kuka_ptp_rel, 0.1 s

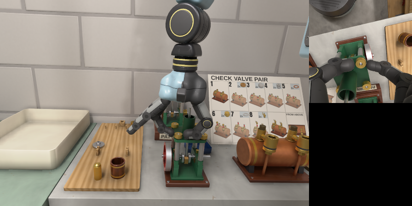R joints -43 46 7 125 -30 10 -18, 393 386 146, 0 0 -100, -9 100 0, 23, tips 0 -24 158, 30 124 157, 0 22 160, -30 125 156. Torso joints 775. Base. Camera -63 310 376, 91 29 -29, 32 -95 4

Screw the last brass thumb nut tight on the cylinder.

GRIP(22.5)
SET_thumb({thumb_x 0.0, thumb_y 1.5, thumb_z -0.1})
